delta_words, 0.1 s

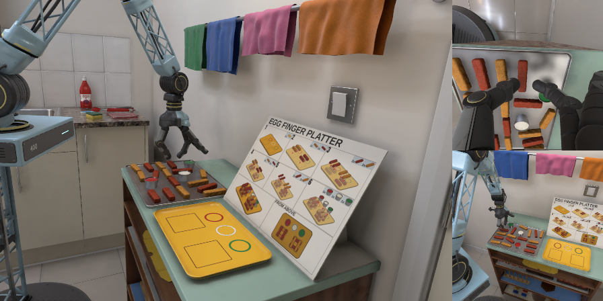R -186 357 1203, 2 100 1, 90 -2 44, 22, tips 0 -26 175, 30 119 162, 0 19 177, -30 119 162. Camera 1277, 1 27 96, 100 -5 0

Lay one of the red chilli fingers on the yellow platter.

R down 1 tipaway 0 open 4t500501500i500503497m500505501r500503497
